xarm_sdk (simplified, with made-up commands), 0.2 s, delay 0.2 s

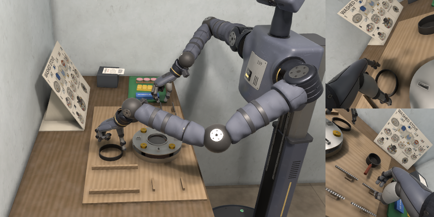R 389 -324 938, 0 0 -100, 99 -13 0, 20, tips 14 30 125, 23 65 126, 6 64 126, -10 41 66, -21 39 60. L 660 -30 922, -1 0 -100, -70 71 1, 96, tips 15 9 124, 24 -104 125, 7 -103 125, -10 -40 66, -21 -39 59. Base. Camera 798 1145 1732, -24 -84 -48, -97 24 5
right.set_servo_cartesian([389.3, -324.4, 938.4, 179.8, -0.1, 82.4])
right.set_gripper_position(175)
right.move_thumb(14.5, 29.5, 124.6)
right.move_index(23.5, 64.6, 125.9)
right.move_middle(6.2, 64.0, 125.6)
right.move_ring(-9.7, 40.5, 66.3)
right.move_little(-21.1, 39.2, 59.7)
left.set_servo_cartesian([660.4, -29.6, 921.7, 179.7, -0.6, -135.4])
left.set_gripper_position(850)
left.move_thumb(15.1, 9.4, 123.9)
left.move_index(23.7, -103.6, 124.9)
left.move_middle(6.7, -103.1, 124.8)
left.move_ring(-9.7, -40.0, 66.0)
left.move_little(-21.1, -38.5, 59.2)
base.move(0.0, 0.0, 0.0)

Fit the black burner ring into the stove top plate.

right.set_servo_cartesian([389.0, -330.7, 937.8, 179.8, 0.1, 82.1])
right.set_gripper_position(177)
right.move_thumb(14.5, 29.1, 124.7)
right.move_index(23.5, 64.5, 125.9)
right.move_middle(6.1, 63.9, 125.6)
right.move_ring(-9.8, 40.5, 66.3)
right.move_little(-20.6, 39.2, 59.8)
left.set_servo_cartesian([665.7, -30.5, 919.6, 180.1, -0.3, -132.9])
left.move_thumb(15.2, 9.4, 123.9)
left.move_middle(6.6, -103.3, 124.8)
left.move_ring(-9.8, -40.0, 66.0)
left.move_little(-20.9, -38.5, 59.3)
